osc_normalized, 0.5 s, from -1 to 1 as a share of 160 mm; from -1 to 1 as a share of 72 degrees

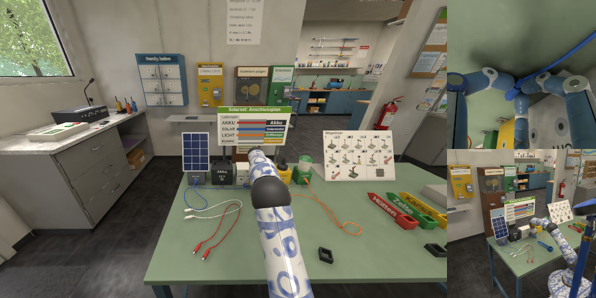R 661 -62 762, 13 -24 -96, 99 5 12, 12, tips 0 -18 132, 6 4 133, -14 8 133. Base. Camera 32 150 1328, 90 -1 -45, -1 -100 0

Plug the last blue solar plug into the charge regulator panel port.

[-0.118, 0.026, 0.140, -0.007, 0.001, 0.195, 1.00, 0.000, 0.050, -0.015, -0.048, -0.026, -0.030, 0.050, -0.023, -0.030, 0.000, 0.000, 0.000]
